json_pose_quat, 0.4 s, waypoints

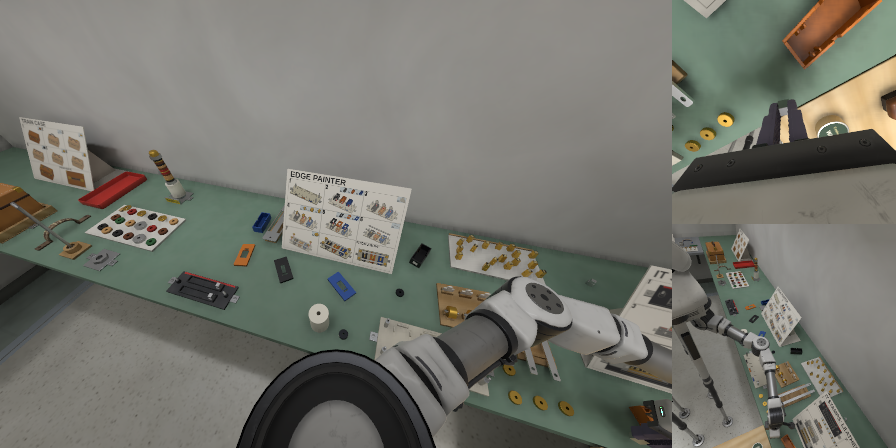R 259 -642 50, 0 0 -100, -57 -82 0, 12. Base. Head 0 46. Camera 251 0 688, 70 0 -72, 0 -100 0
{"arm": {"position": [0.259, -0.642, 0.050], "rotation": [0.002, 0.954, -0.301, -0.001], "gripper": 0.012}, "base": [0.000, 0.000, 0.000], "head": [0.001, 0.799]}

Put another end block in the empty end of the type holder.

{"arm": {"position": [0.303, -0.573, 0.101], "rotation": [0.002, 0.984, -0.176, -0.001], "gripper": 0.000}}
